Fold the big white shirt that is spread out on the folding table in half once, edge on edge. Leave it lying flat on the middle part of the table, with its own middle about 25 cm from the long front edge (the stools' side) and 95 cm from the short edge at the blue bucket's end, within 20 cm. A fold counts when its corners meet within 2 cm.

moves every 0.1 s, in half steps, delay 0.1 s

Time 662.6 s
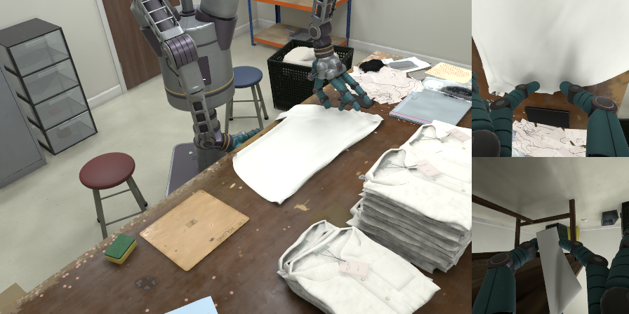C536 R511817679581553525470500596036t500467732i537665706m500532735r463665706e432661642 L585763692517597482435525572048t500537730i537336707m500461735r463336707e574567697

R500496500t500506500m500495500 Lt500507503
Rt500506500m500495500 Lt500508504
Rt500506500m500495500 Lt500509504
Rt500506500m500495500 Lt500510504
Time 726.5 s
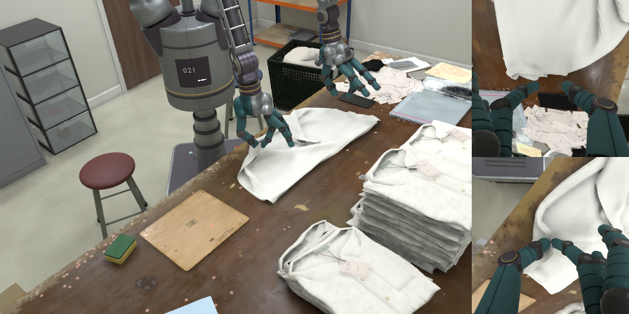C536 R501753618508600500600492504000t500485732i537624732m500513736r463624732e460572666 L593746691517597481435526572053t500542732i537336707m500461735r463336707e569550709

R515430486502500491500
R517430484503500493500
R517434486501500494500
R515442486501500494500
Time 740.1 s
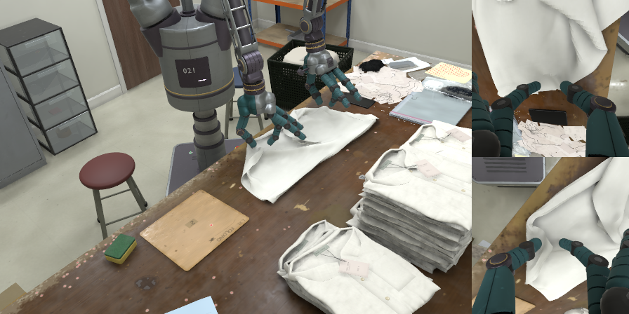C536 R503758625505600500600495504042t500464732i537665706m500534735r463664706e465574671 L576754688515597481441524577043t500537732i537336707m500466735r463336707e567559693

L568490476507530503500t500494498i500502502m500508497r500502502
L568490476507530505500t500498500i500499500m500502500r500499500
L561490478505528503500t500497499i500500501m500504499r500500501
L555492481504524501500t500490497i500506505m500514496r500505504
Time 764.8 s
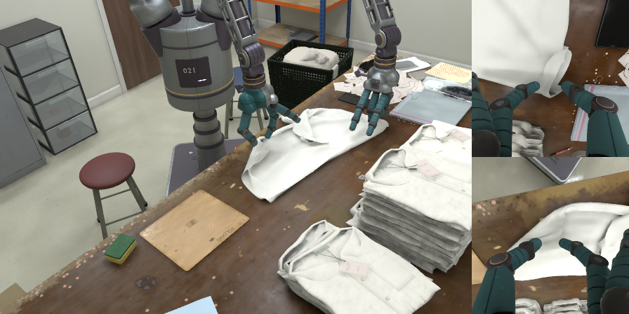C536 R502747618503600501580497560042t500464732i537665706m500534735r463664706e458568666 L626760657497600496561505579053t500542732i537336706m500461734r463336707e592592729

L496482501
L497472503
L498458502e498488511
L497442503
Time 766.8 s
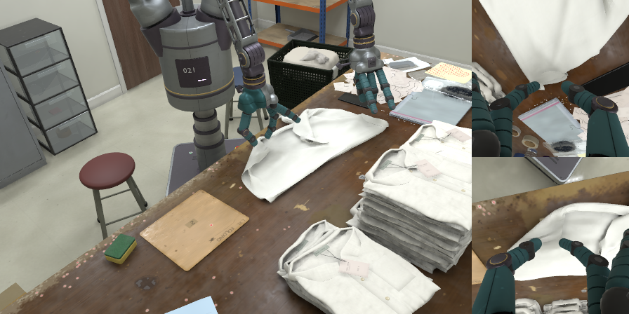C536 R502747618503600501580497560042t500464732i537665706m500534735r463664706e458568666 L615745668508598482479519596052t500542732i537336706m500461734r463336707e580561729

L480496519496466501500
L478496519496464501500
L478494519496464501500
L479494517496468499500
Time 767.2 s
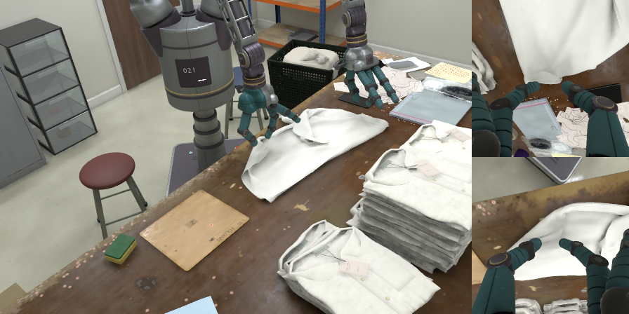C536 R502747618503600501580497560042t500464732i537665706m500534735r463664706e458568666 L612745672512597480454523586052t500542732i537336706m500461734r463336707e575555718

L483496514498472498500
L486498511500478500500
L490496508500486500500
hold
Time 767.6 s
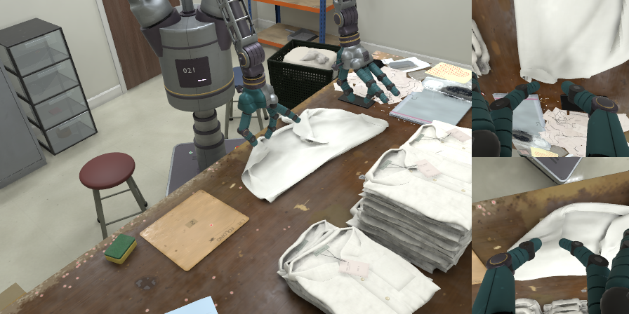C536 R502747618503600501580497560042t500464732i537665706m500534735r463664706e458568666 L609745675517596480437527573052t500542732i537336706m500461734r463336707e569552707

L497496503502500500500
hold
hold
hold
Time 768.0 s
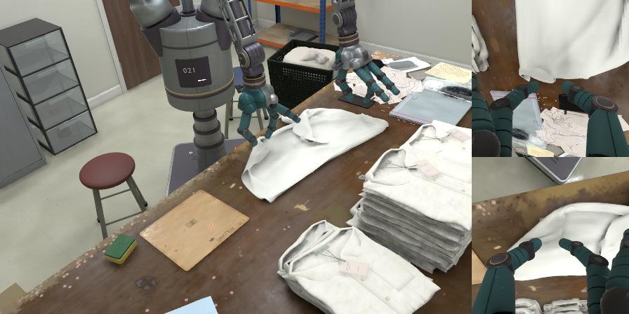C536 R502747618503600501580497560042t500464732i537665706m500534735r463664706e458568666 L608745675518596480435526571052t500542732i537336706m500461734r463336707e568552706

R506508507500506500500 L482510512
R512520510500514502500 L468524522
R515530513500520502500 L457536528
R517530513498520502500 L459538526500500500500
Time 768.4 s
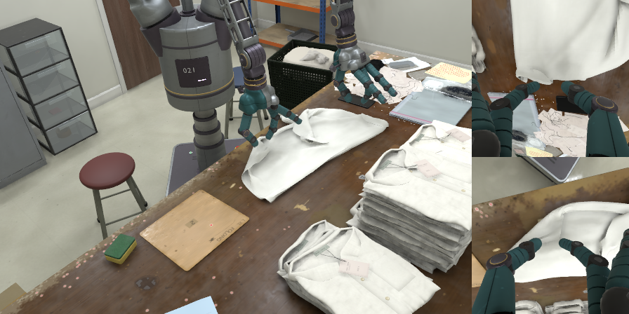C536 R503750619503600501583497556042t500464732i537665706m500534735r463664706e460570667 L605748677517597481435526572052t500542732i537336706m500461734r463336707e569554703

R513538511498516500500 L463546525
R510544508498510500500 L471548519
R501540504 L482542510
R498530502 L491530504
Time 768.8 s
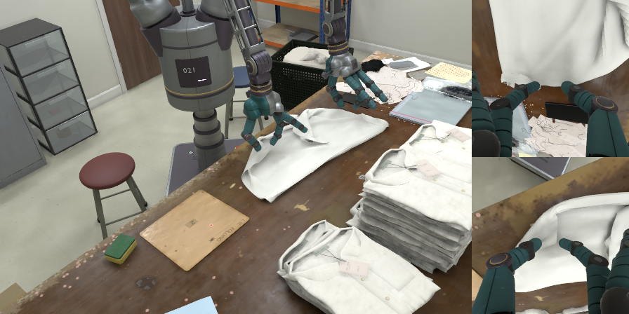C536 R506758620501600501589499546042t500464732i537665706m500534735r463664706e465578669 L599757682517596480435526571052t500542732i537336706m500461734r463336707e570562695

R498512500
L497500503
R498494502500500498500
hold
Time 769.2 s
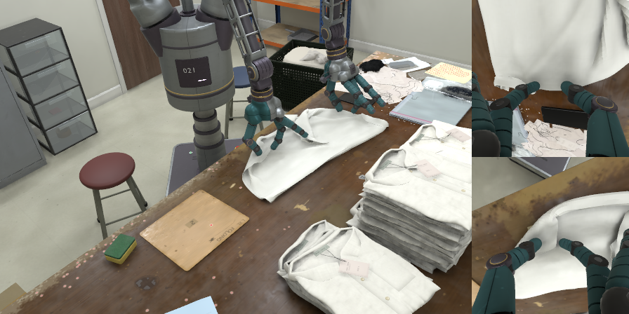C536 R507763621501600501589499546042t500464732i537665706m500534735r463664706e466581668 L598761682517597481435526572051t500541731i537336706m500461734r463336707e571566692

hold
hold
Rt500506500m500495500 Lt500502501
R498498502
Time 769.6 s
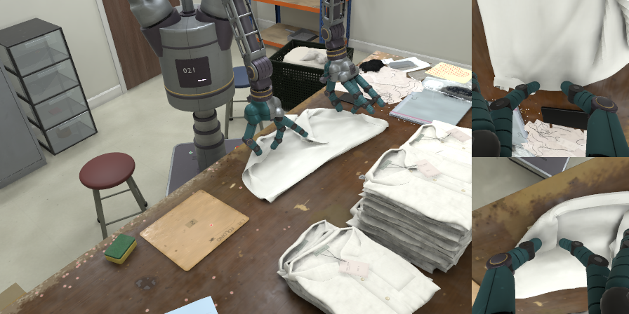C536 R507762621502600501589498546042t500464732i537665706m500534735r463664706e466581668 L598761682517597481435526572051t500541731i537336706m500461734r463336707e571566692

Rm500495500
Rt500506500m500495500
R498496500t500506500m500495500
Rm500495500
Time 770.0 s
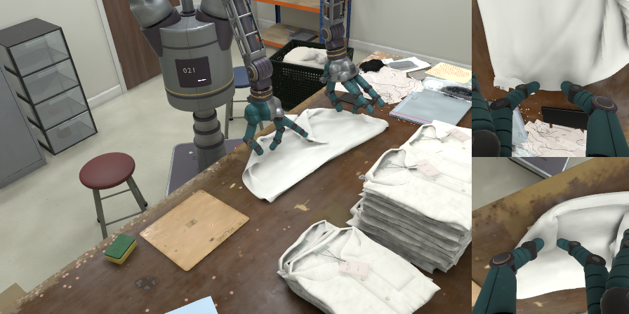C536 R507763621502600501589498546029t500471732i537665706m500527735r463664706e466581668 L598761682517597481435526572051t500541732i537336706m500461734r463336707e571566692

Rt500506500m500495500 Lt500503501
Rt500506500m500495500
Rm500495500
Rt500506500m500495500
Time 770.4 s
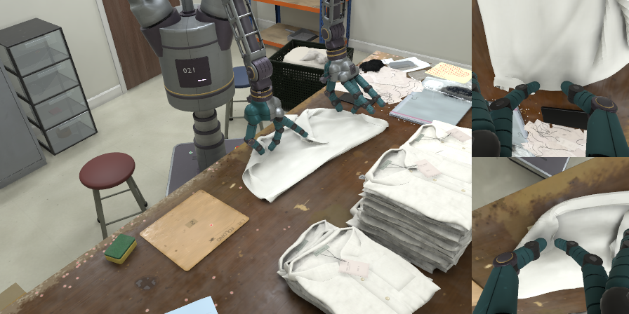C536 R507763620502600501589498546016t500477732i537665706m500522735r463664706e466581668 L598761682517597481435526572051t500541732i537336706m500461734r463336707e571566692

Rt500506500m500495500
Rt500506500m500495500 Lt500503501
Rt500506500m500495500
Rt500506500m500495500
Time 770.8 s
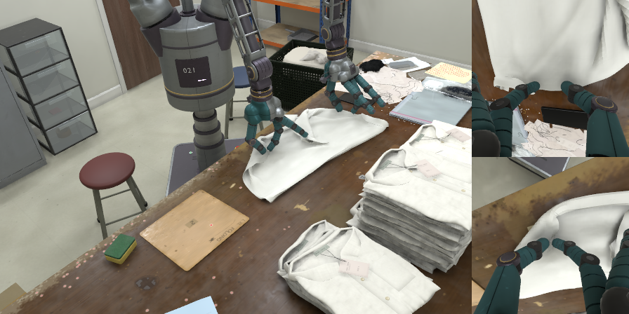C536 R507763620502600501589498546005t500483732i537665706m500516735r463664706e466581668 L598761682517597481435526572051t500541732i537336706m500461734r463336707e571566692

Rt500506500m500495500
Rt500506500m500494500 Lt500503501
Rt500507499m500493499
Rt500508497i500499501m500490496r500499501
Rt500517492i500495505m500477489r500492507
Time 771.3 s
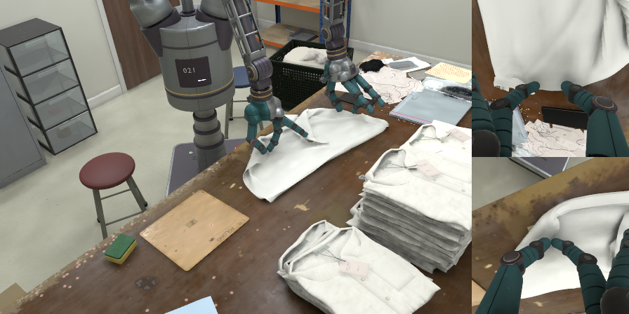C536 R507763620502600501589498546000t500486734i537665706m500514737r463664706e466581668 L598761682517597481435526572052t500541732i537336706m500461734r463336707e571566692

Rt500524488i500490509m500466482r500490508
Rt500526487i500487510m500462481r500490508
Ri500488509r500490508
R498498502i500491507r500490507
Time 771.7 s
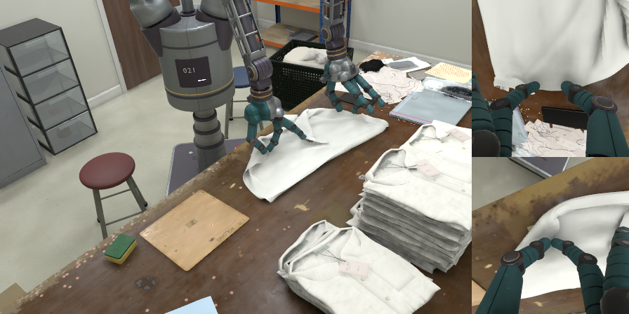C536 R507763621501600501589498546000t500487734i537650718m500514736r463654714e466581668 L598761682517597481435526572052t500541732i537336706m500461734r463336707e571566692

Ri500497502r500489507
Ri500499500m500463481r500489507 Lt500504500
Rr500489507
Ri500496502r500489506
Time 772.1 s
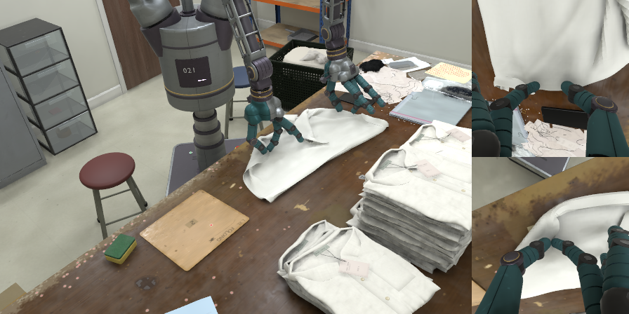C536 R507763621501600501589498546000t500487734i537642724m500514736r463641723e466581668 L598761682517597481435526572052t500542732i537336706m500461734r463336707e571566692

Ri500493504r500489506 Lt500503501
R498496500i500492505r500490505
Ri500493504r500492504
Ri500495502
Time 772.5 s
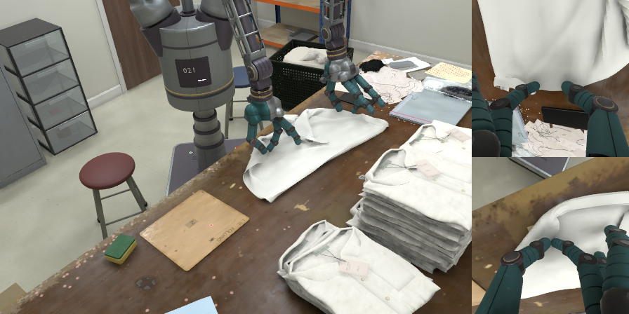C536 R507763620501600501589498546000t500487734i537635728m500514736r463628730e466581668 L598761682517597481435526572052t500542732i537336706m500461734r463336707e571566692

R498496502i500498501r500497501
Ri500497501 Lt500502501
R498494502i500496502
Ri500496501
Ri500496501
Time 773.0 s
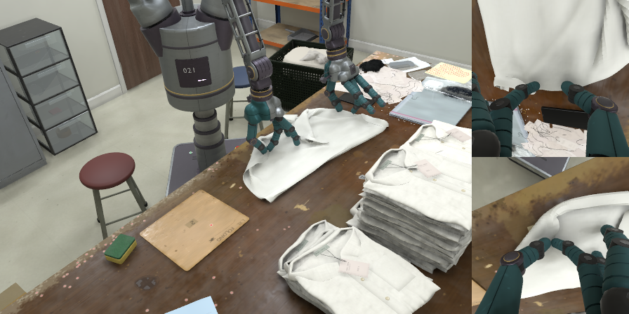C536 R507762621502600501589498546000t500487734i537629731m500514736r463624732e466581668 L598761682517597481435526572052t500542732i537336706m500461734r463336707e571566692

Ri500497501
Ri500497501
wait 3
R492492502500504500500
R486486503500508500500
